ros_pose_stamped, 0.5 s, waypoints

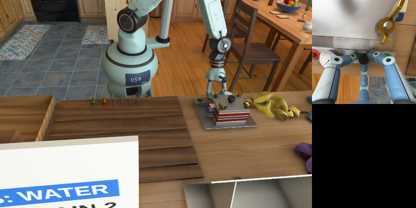R 374 280 51, 24 -7 -97, -65 -75 -11, 23, tips 0 -20 147, 16 9 148, -17 10 147. Base. Camera 1040 -329 681, -70 32 -63, 38 92 5
pose: {position: {x: 0.3736, y: 0.2796, z: 0.0510}, orientation: {x: -0.928, y: 0.350, z: -0.127, w: 0.012}}
gripper: {position: 0.0227}
thumb: {thumb_x: 0.0000, thumb_y: -0.0200, thumb_z: 0.1470}
index: {index_x: 0.0155, index_y: 0.0090, index_z: 0.1477}
middle: {middle_x: -0.0174, middle_y: 0.0102, middle_z: 0.1475}
base: {forward: 0.0000, left: 0.0000, turn_left: 0.000}

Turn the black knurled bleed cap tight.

pose: {position: {x: 0.3738, y: 0.2794, z: 0.0507}, orientation: {x: -0.887, y: 0.444, z: -0.126, w: 0.027}}
gripper: {position: 0.0039}
thumb: {thumb_x: 0.0000, thumb_y: 0.0073, thumb_z: 0.1309}
index: {index_x: -0.0168, index_y: -0.0095, index_z: 0.1214}
middle: {middle_x: 0.0144, middle_y: -0.0085, middle_z: 0.1232}
base: {forward: 0.0002, left: 0.0000, turn_left: 0.000}
